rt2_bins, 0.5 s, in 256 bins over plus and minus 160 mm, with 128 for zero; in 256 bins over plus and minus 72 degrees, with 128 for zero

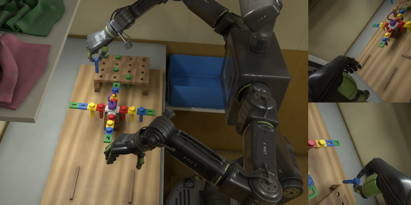R 605 -165 223, 14 -28 -95, 90 44 0, 8, tips 15 30 124, 16 61 125, 6 44 64, -10 41 57, -21 41 52. L 437 354 230, 0 2 -100, -90 44 1, 66, tips 15 -6 124, 21 -87 125, 4 -87 125, -13 -87 121, -27 -87 110. Base. Camera 388 1103 1161, -2 -74 -67, -100 -3 6

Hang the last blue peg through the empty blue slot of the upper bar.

0 138 223 123 128 128 181 255 128 128 128 128 128 128 128 128 128 128 128 128 128 129 127 128 128 128 128 128 128 80 128 128 128 128 128 128 128 128 128 128 128 128 128 128 128 128 128 128
